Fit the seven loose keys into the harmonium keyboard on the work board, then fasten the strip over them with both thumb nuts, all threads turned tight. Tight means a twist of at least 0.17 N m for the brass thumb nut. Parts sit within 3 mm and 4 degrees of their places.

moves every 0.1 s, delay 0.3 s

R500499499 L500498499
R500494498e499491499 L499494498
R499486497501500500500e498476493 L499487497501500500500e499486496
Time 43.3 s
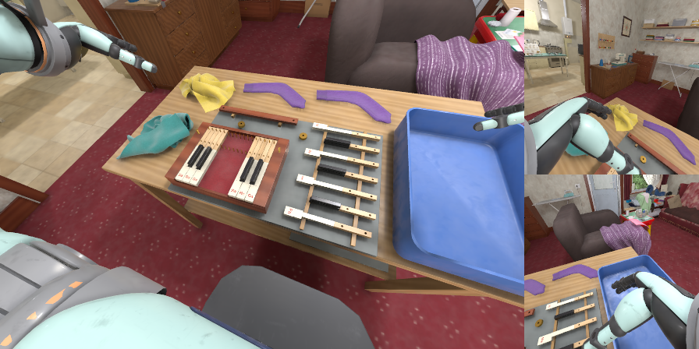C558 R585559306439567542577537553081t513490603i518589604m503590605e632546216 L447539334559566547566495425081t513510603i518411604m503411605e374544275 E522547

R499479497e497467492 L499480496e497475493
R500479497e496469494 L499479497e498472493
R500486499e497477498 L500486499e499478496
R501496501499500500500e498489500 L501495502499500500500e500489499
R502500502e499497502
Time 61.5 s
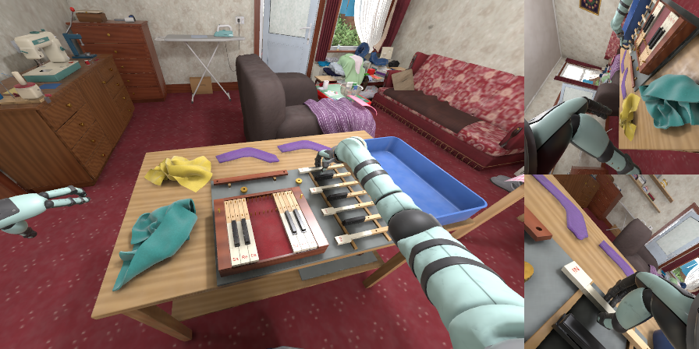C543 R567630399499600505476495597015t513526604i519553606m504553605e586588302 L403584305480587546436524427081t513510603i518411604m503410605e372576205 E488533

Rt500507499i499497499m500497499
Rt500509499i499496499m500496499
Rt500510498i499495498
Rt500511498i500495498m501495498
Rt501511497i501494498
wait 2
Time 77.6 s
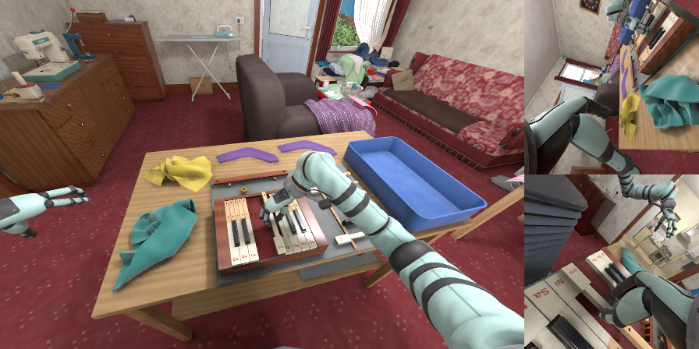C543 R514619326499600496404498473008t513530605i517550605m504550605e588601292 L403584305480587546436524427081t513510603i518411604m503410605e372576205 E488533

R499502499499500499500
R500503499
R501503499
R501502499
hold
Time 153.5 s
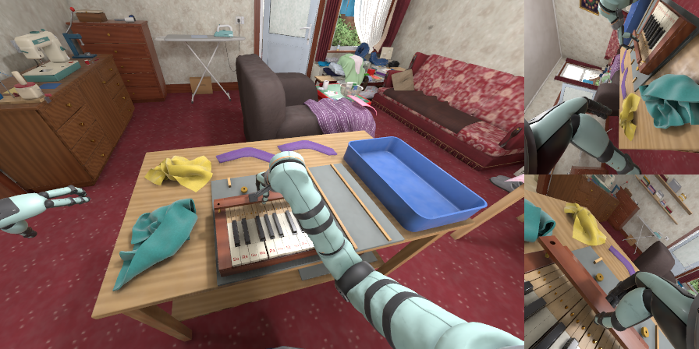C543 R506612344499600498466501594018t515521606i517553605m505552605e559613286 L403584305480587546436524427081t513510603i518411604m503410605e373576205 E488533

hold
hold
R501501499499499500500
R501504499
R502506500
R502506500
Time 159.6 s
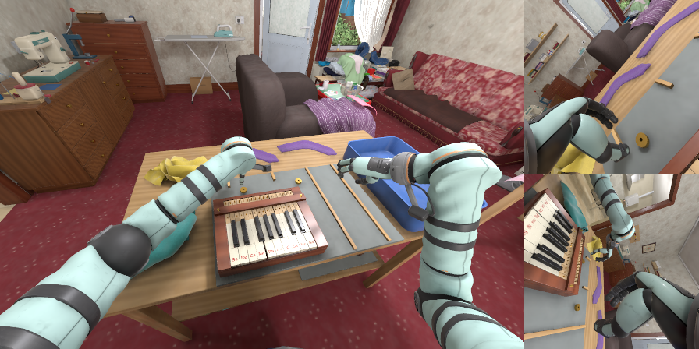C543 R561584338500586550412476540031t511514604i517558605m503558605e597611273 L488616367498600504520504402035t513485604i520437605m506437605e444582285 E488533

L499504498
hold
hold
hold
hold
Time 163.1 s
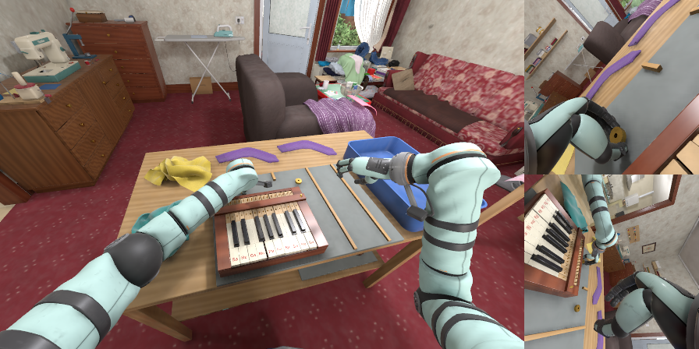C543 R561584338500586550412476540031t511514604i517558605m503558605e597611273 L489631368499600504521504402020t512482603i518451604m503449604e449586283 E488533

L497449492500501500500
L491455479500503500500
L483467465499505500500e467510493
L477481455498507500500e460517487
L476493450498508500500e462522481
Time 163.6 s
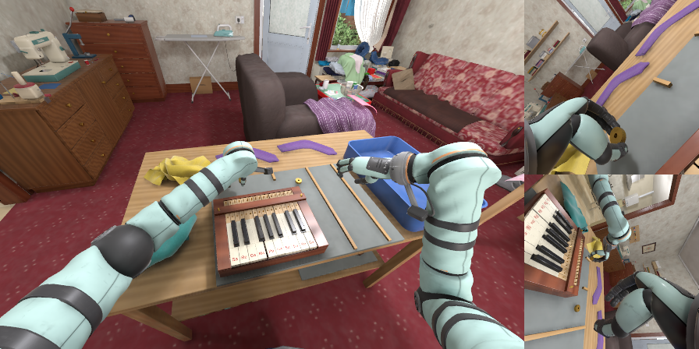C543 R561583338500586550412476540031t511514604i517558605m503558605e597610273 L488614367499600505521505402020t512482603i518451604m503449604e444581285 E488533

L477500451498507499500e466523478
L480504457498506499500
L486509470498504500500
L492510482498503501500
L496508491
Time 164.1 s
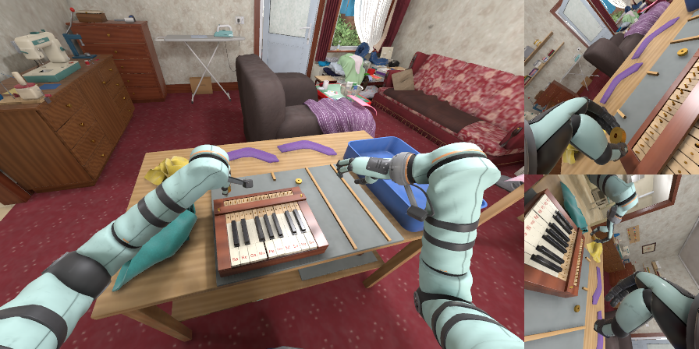C543 R561584338500586550412476540031t511514604i517558605m503558605e597611273 L478606344501600504508504400020t512482603i518451604m503449604e424592277 E488533

hold
L499501499
L500500499
hold
hold
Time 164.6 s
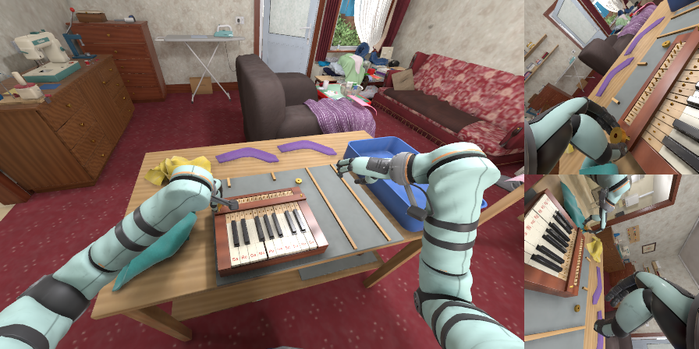C543 R561584338500586550412476540031t511514604i517558605m503558605e597611273 L473610335500600503503502400020t512482603i518451604m503449604e418597271 E488533

L501499499498500499500
L502500499497499499500
L501500499
L500499499
hold
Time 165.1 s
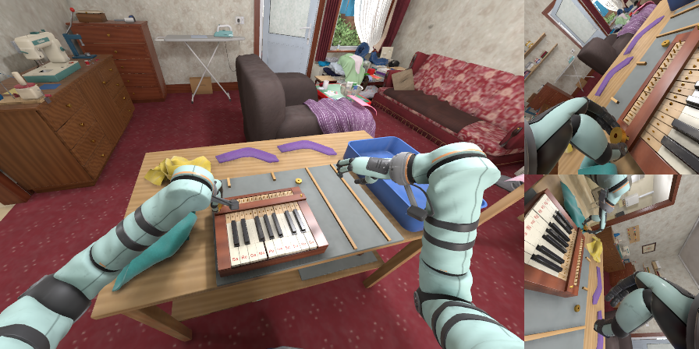C543 R561584338500586550412476540031t511514604i517558605m503558605e597611273 L474611335501600501503501400020t512482603i518451604m503449604e419597271 E488533

hold
hold
L499501499500501499500
L500503499
L500504499
L499504499
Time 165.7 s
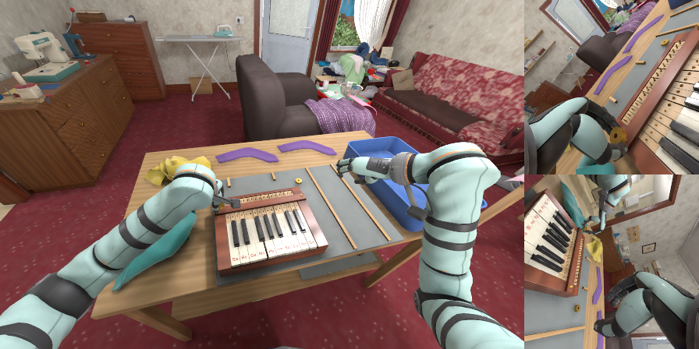C543 R561584338500586550412476540031t511514604i517558605m503558605e597611273 L474611335501600499504499400020t512482603i518451604m503449604e419597271 E488533

L499502499
hold
hold
R495504510496499500500t502501500i503506500m502505500
R490510523492498500500
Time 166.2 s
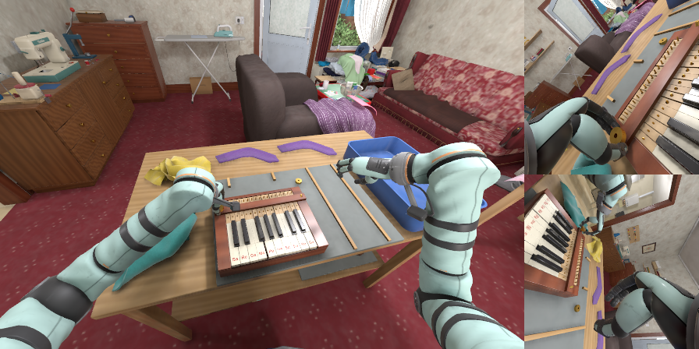C543 R561584338500586550412476540031t511514604i517558605m503558605e597611273 L474614335502600499503499400020t512482603i518451604m503449604e419598270 E488533

R485516535489496500500e483491527
R481521543486495500500e477488534
R479523547485494499500e474484536
R480522545487494499500e472482534
R483517536496495500500e471490523
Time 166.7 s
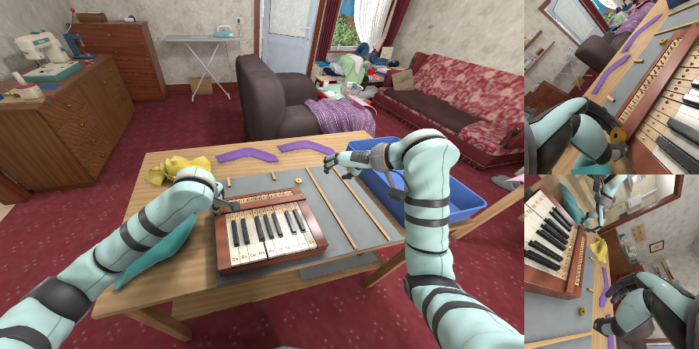C543 R556590350498593537410482539035t513515604i520563605m505563605e594608280 L474614335502600499503499400020t512482603i518451604m503449604e419598270 E488533

R486515529502497501500
R486522532494497500500
R485531535483496499500
R487538528484497499500
R491540516491498499500
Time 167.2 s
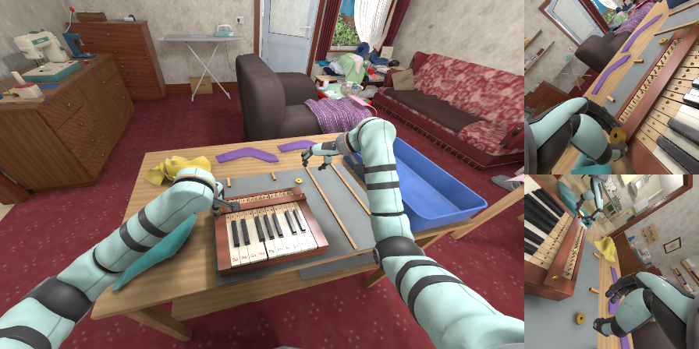C543 R547603371495597522406487533035t513515604i520563605m505563605e580601294 L475614335502600499503499400020t512482603i518451604m503449604e419598270 E488533

R496531505497500499500
R499520500500500499500
R500510498
R499502498
hold
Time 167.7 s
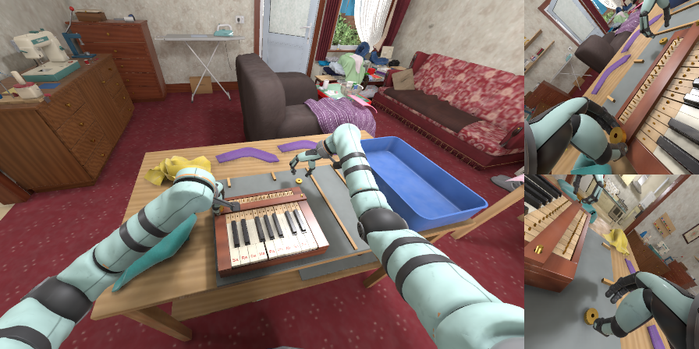C543 R543622381496600501405495530035t513515604i520563605m505563605e571590304 L475614335502600499503499400020t512482603i518451604m503449604e419598270 E488533

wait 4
R500498498
hold
hold
R500506498500501500500
R501515498
R500515498
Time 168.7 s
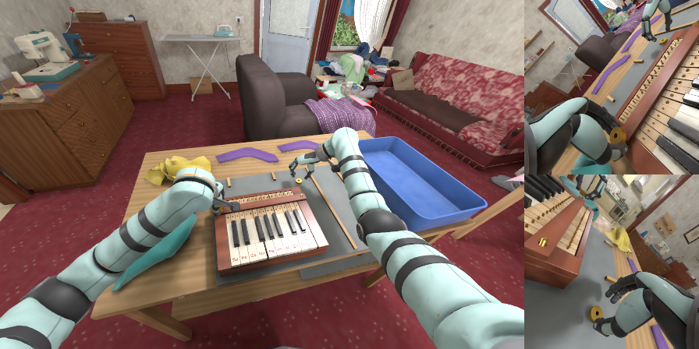C543 R542624381496600502405496530035t513515604i520563605m505563605e571591304 L475614335502600499503499400020t512482603i518451604m503449604e419598270 E488533

R500510498
R500504498
hold
hold
Rt501508500i497494500m498494500
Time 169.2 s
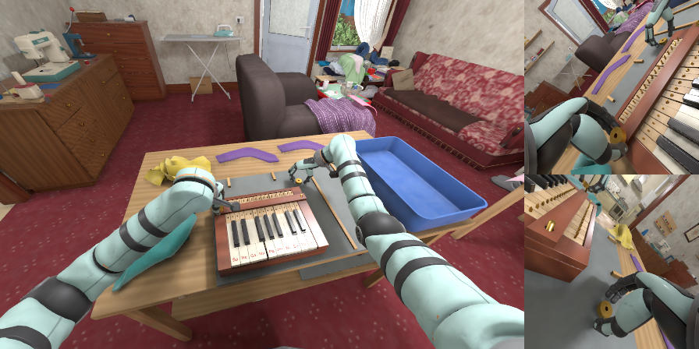C543 R543631381496600501405496531035t513515604i520563605m505563605e570593303 L475614335502600499503499400020t512482603i518451604m503449604e419598270 E488533

Rt501509500i497491500m498492500
hold
hold
Ri500498500
Rt500502500i500497500m500498500
Rt499504500i500496500m500497500
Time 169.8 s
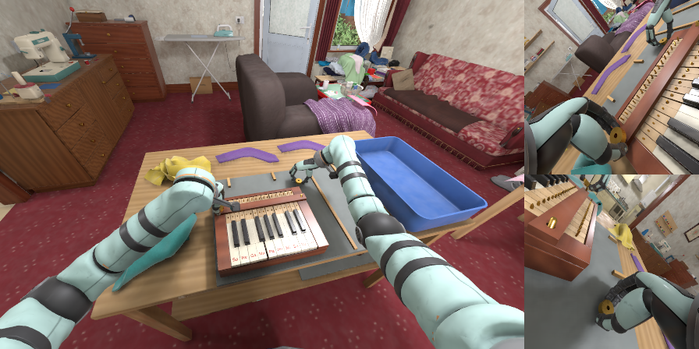C543 R543631381496600502405496531021t514523605i518556605m503556605e570593303 L475614335502600499503499400020t512482603i518451604m503449604e419598270 E488533

Rt499505499i500495500
Rt499506499i501495500m500497499
Rt500506498i501495499m500497498
Rt500507498i500495498
hold
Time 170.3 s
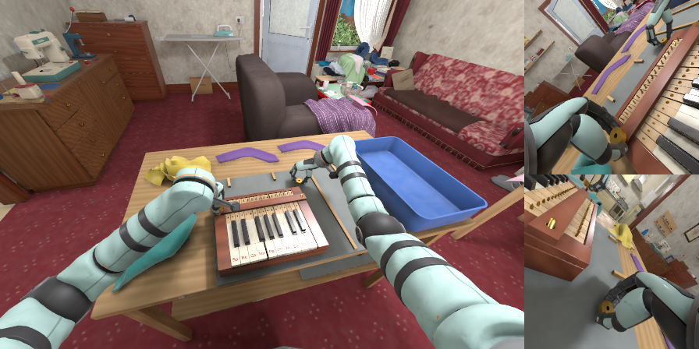C543 R543631381496600502405496531019t513523605i518554606m503555606e570593303 L475614335502600499503499400020t512482603i518451604m503449604e419598270 E488533

R500496498
R499487498
R499475498
R499461497
R499452494499499500500
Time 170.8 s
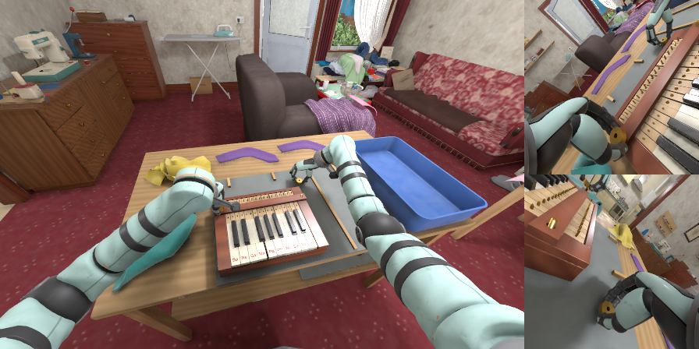C543 R543631381496600501405496531018t513523605i518553605m503554605e570593303 L475614335502600499503499400020t512482603i518451604m503449604e419598270 E488533

R498454483499495500500e501495503
R495462470500490501500e504504497
R493477458500486501500
R493490451499484500500
R493500452498484500500
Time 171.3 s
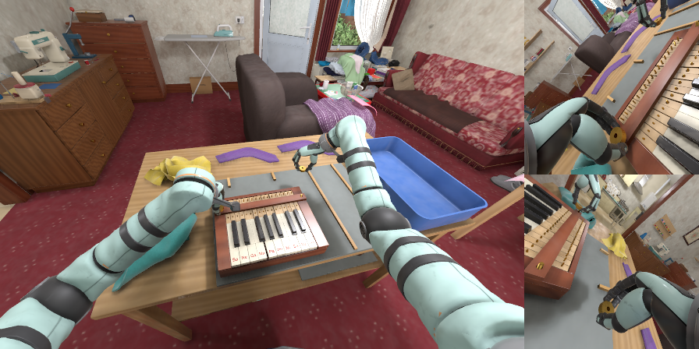C543 R542611377496600501404496528018t513523605i518553605m503554605e572590304 L475614335502600499503499400020t512482603i518451604m503449604e419598270 E488533

R494506458498485501500
R495509471498490501500
R497510484498494501500e499509493
R498507493
R499503497
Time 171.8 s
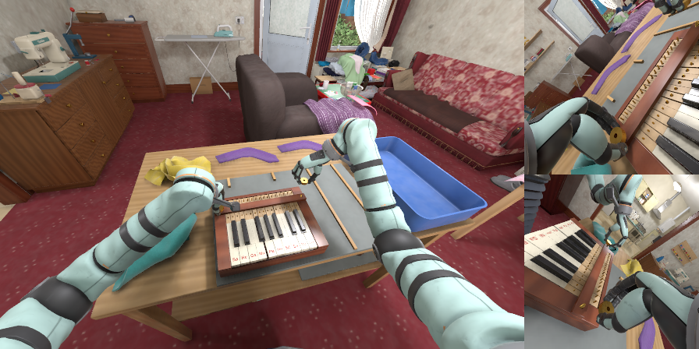C543 R539607354495600501400495501018t513523605i518553605m503554605e581599296 L475614335502600499503499400020t512482603i518451604m503449604e419598270 E488533

R500501498
hold
hold
hold
hold
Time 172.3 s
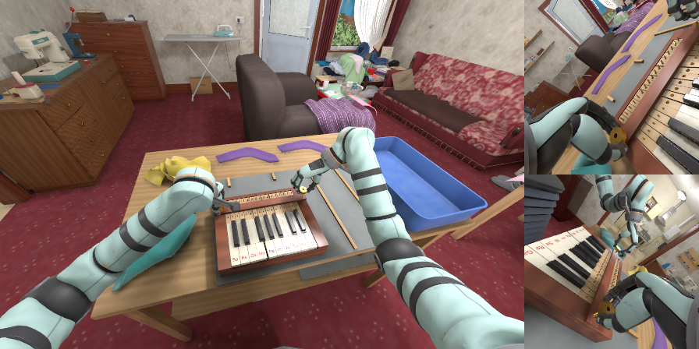C543 R538611350494600499400494496018t513523605i518553605m503554605e581602293 L475614335502600499503499400020t512482603i518451604m503449604e419598270 E488533

hold
R499499499
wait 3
R499501499501500499500
R499503499501500498500
R499504499
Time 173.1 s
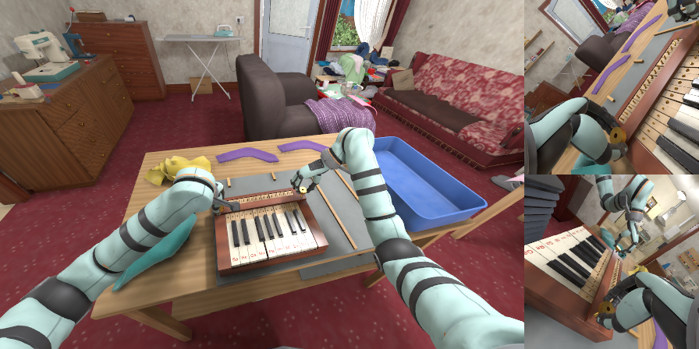C543 R538611350494600499400494496018t513523605i518553605m503554605e581602293 L475614335502600499503499400020t512482603i518451604m503449604e419598270 E488533

R499504499501500499500
R500504499
R500504498
hold
R499499499
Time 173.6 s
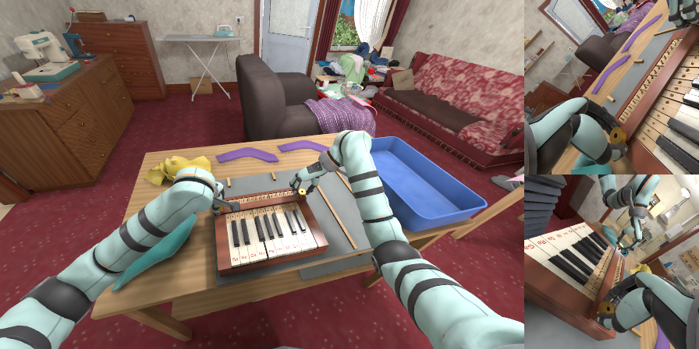C543 R538614350497600500400497496018t513523605i518553605m503554605e580603292 L475614335502600499503499400020t512482603i518451604m503449604e419598270 E488533

hold
hold
Rt500502500i499503500m500501501 L500498499500508500500
Ri498504500m501502501 L500498499500517500500
Rt500504500i497504500m501502502 L499499498500529500500
Rt500505499i499502500 L499499497499540499500
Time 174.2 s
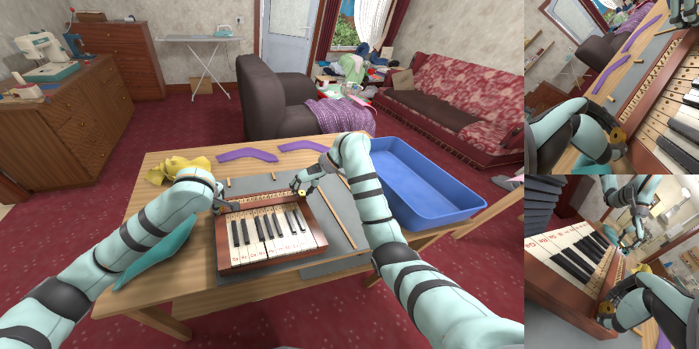C543 R538615350497600500400497496018t513523605i518553605m503554605e579604292 L475614335502600499502499400020t512482603i518451604m503449604e419598270 E488533

Rt500506498i501499500m500499500 L498498497499545499500
Rt500507498i502498500 L498497498500546499500e493493501
Rt500507498m499498499 L499498498500546499500
Rt500507498i500498500m499498499 L498499498500545499500
Rt500508498m499497498 L498498498500545499500
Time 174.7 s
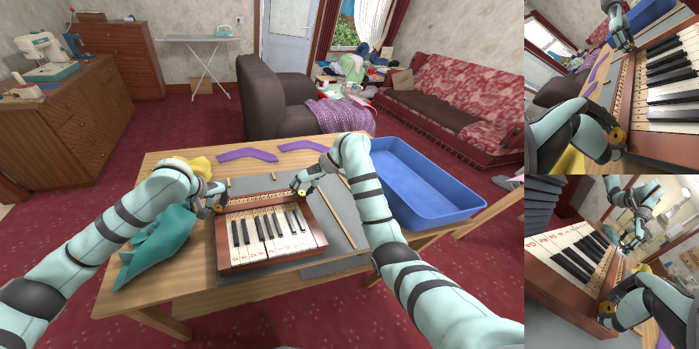C543 R538615350497600500400497496020t513524605i517556605m504556606e579604292 L474614334500600497439498421020t512482603i518451604m503449604e410594269 E488533

Rm500497497 L498498498500545500500e518486519
Ri500498500m500497497 L499498499500546500500
Ri500497499m501497497 L499498499500543500500
Ri501497499m501497498 L498498499500526500500
Ri501497499m502497500
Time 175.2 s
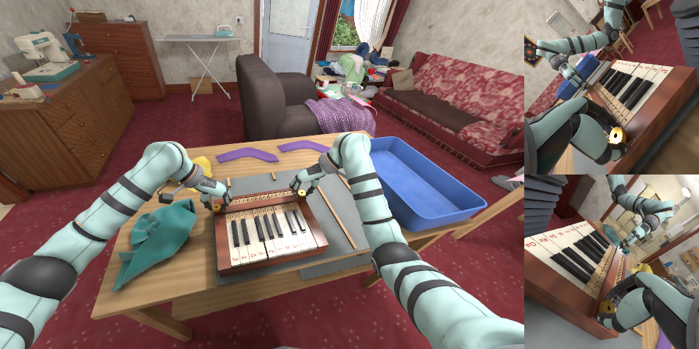C543 R538615350497600500400497496018t513524604i517555605m503555605e579604292 L474614334499600498400499495020t512482603i518451604m503449604e414588275 E488533

L499498498500501500500
hold
Rt499500500i499500500m499500501 Lt501495499i500495501m500498501
Rm499500500 Lt500498499i500498500m500499500
Rt500499500i500501500m500500499 Lt500501500i500501500
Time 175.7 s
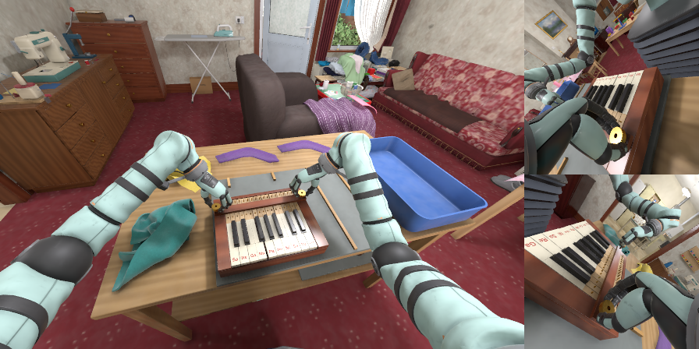C543 R538615350497600500400497496018t513524604i519554605m505554605e579604292 L473614334499600498404499527020t512482603i518451604m503449604e420583280 E488533

Ri500501500m500501499 Lt500503500i500502499
Rt500499500i500502500m500502500 Lt500504501i500501500m500498500
Rt500498500i500503500m500503500 Lt500503500i500499500
Rt500496500i500504500m500504500 Lm500498500
Rm500502500 Lt501500500i500493500m500494500
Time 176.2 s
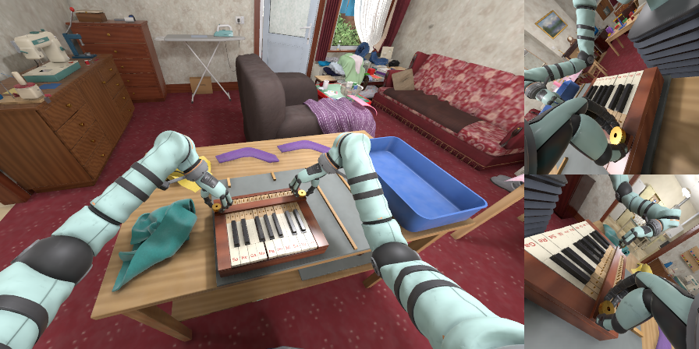C543 R538615350497600500400497496021t513522605i518555605m504555604e579604292 L474614334499600498404499527022t512484603i518449604m503448604e420583280 E488533

Ri501503500m500502500 Lt501498501i501492501m501494501
Rm501502501 Lt501497501i502493501m501494501
Li502496501m502497501
Ri501501500
Lm501499500
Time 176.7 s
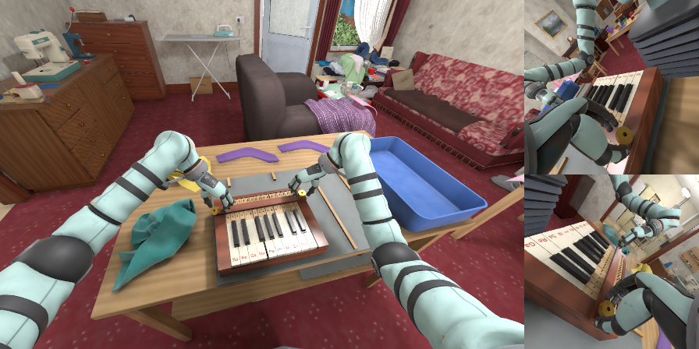C543 R538615350497600500400497496029t513518605i519560605m504559605e579604292 L474614334499600498404499527030t512485604i518442605m504441605e420583280 E488533

Li500499500
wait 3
Le495490503
Le490482504
Le491481504
hold
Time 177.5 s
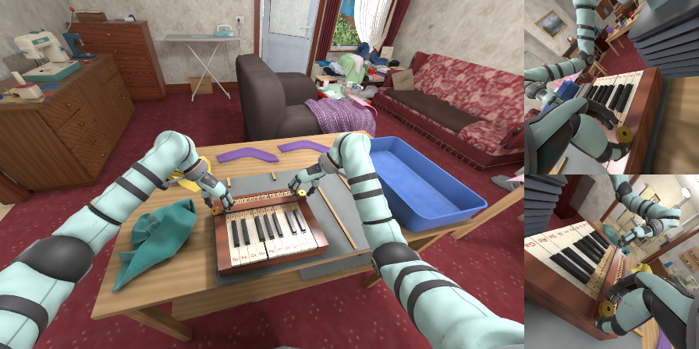C543 R538615350497600500400497496031t513518605i520561605m505561605e579604292 L474614334499600498404499527031t512483604i520439605m505439605e420583280 E488533

hold
L500499499500500500500
hold
hold
hold
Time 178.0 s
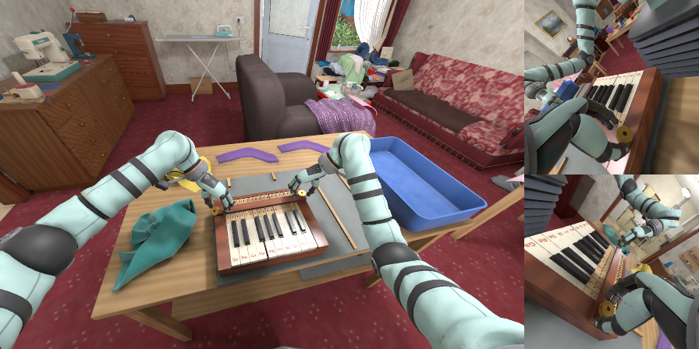C543 R538615350497600500400497496031t513518605i520561605m505561605e579604292 L474614334499600498404499527031t512483604i520439605m506439605e416577281 E488533

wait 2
Re513493503
Re529484504
Re534477504
Re533472504
Re530469505
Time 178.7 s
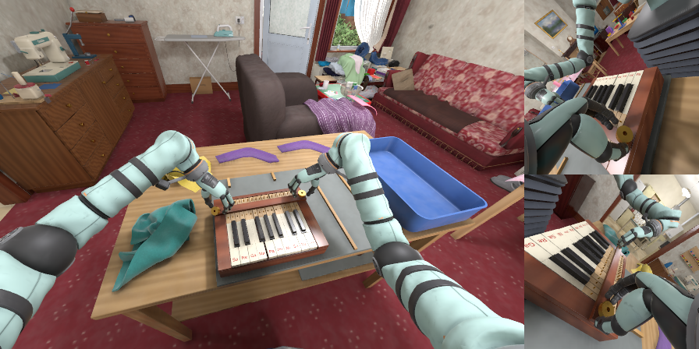C543 R538615350497600500400497496031t513518605i520561605m505561605e582603292 L474614334498600498404499527031t512483604i520439605m506439605e416577281 E488533

Re526467506 L499499498
Re522465506
Re516468505
hold
hold
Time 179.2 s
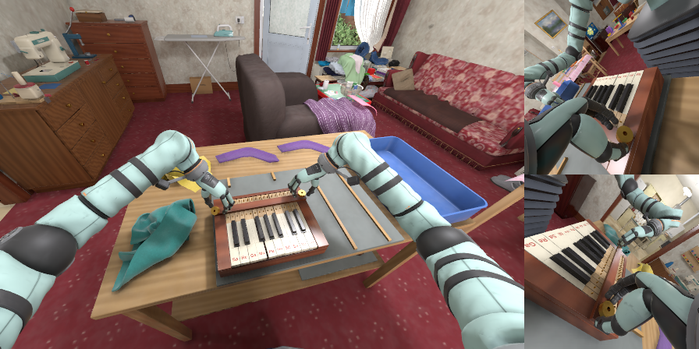C543 R538615350497600500400497496031t513518605i520561605m505561605e600588294 L474614334498600498404499527031t512483604i520439605m506439605e416577281 E488533

hold
R499499500500500498500 L500500501501499499500
R499499500500499497500 L500502503502499498500
R499499500500497498500 L499502502502497499500
R499499499500493499500 L499499500501494499500
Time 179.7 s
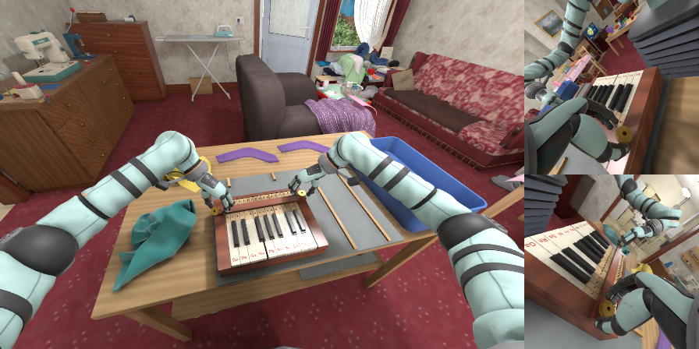C543 R538615350497600500400497496031t513518605i520561605m505561605e604580295 L473614334498600498404499527031t512483604i520439605m506439605e416577281 E488533

R500498498500485499500 L499498498500485500500
R500497499500478500500 L499499498500475500500
R499498499500477500500 L498499499500465500500e476504486
R499499499500479500500 L498499499500456500500
R499498499501481499500 L499498498501453500500
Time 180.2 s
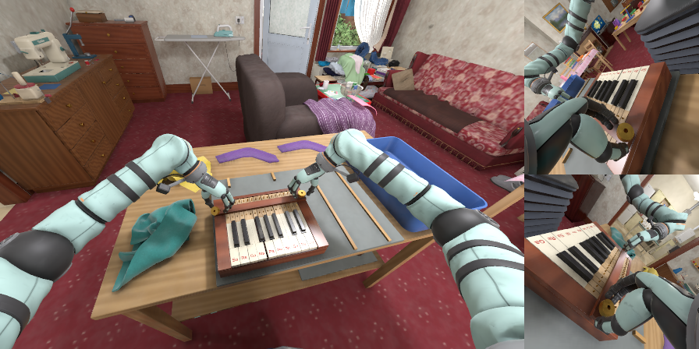C543 R538616351500600500401500483031t513518605i520561605m505561605e601579297 L474615335500600500401500514031t512483604i520439605m506439605e414579279 E488533

R499498498501482499500 L500498497501453499500e485502489
R500498499500482500500 L500498497500452499500
R500498499500481500500 L500498498500452499500
R500498499500481499500 L500498499501452500500e511505505
R500499499500482499500 L500499499500452500500
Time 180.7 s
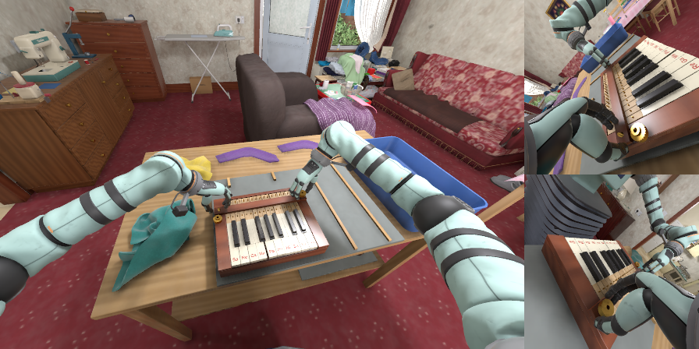C543 R538615351500600501416500446031t513518605i520561605m505561605e593576303 L473615335499600500421499439031t512483604i520439605m506439605e402579272 E488533

R500498499500482500500 L500499499500452500500
R500498499500481500500 L501498499500452501500
R500498499500481499500 L501498498500451501500
R499498499500483499500 L500498498500455502500
R499498499501489500500 L500498499500473502500
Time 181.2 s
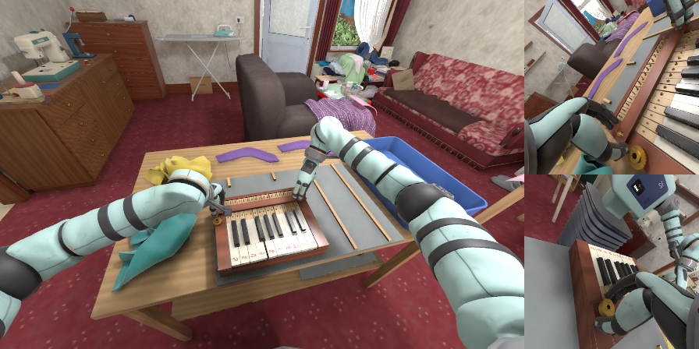C543 R538615351499600500440499420031t513518605i520561605m505561605e585573308 L473615335501600500500500400031t512483604i520439605m506439605e408581275 E488533

L500498499500491501500
R499498497500500499500 L500498498500498501500
hold
hold
R500497498t500504500i500497500m500497500 L499499498500501500500t500498500i500503500m500503500
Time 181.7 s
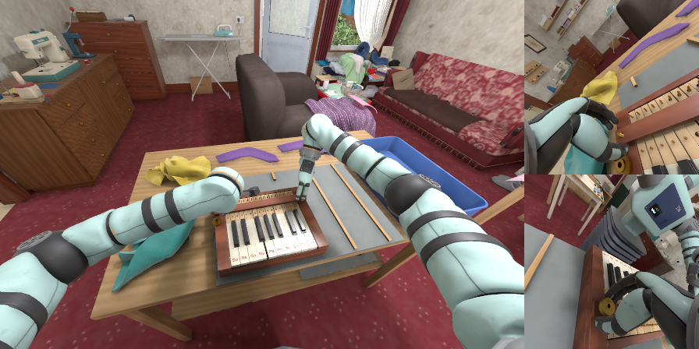C543 R538615351499600500462500408031t513518605i520561605m505561605e580571310 L473615335501600500558500419031t512483604i520439605m506439605e420581281 E488533

R501496497500501500500t500506500i500495500m500495500 L498498498t500495500i500505500m500505500
R500497498500502500500m500495500 L498498498500502500500i500505500m500505500
R500498499500504500500t500505500i500495500m500495500 L499498499500504500500i500505500m500505500
R500498498500508500500t500503499i500499500m500499499 L500498499500508500500t500497500m500504500
R499498498500515500500t501512496i499496498m500495497 L500499498500514500500t500497500
